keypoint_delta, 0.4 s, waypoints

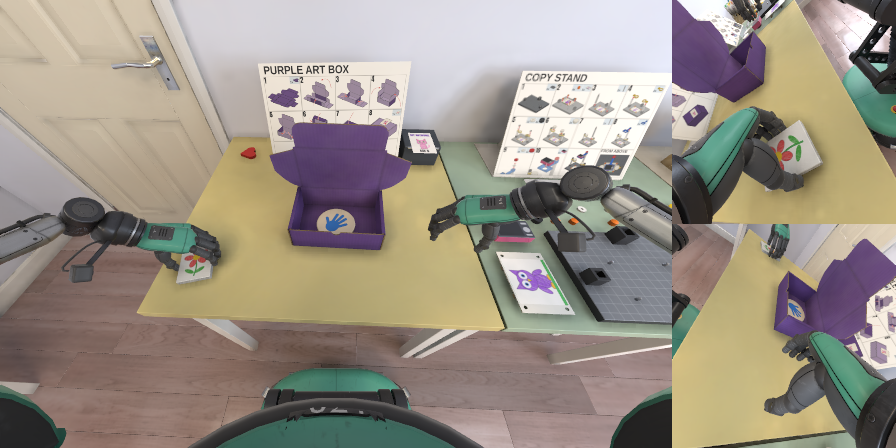R 267 429 280, -2 100 0, -93 -2 36, 80, tips 15 -1 124, 21 94 125, 4 94 125, -12 95 122, -28 96 107. L -341 506 265, 1 100 2, -98 2 -22, 72, tips 15 1 124, 21 -86 125, 4 -86 125, -13 -87 122, -28 -92 108. Base. Head 0 45. Camera 1280, 0 79 61, 100 0 0

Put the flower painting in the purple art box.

R500501500497499502505499498t500500500i500500500m500499500r500500500l500500501 L499496500517500503487500497t501482501i500507500m500503500r500501500l500506501 B501500500 E502500
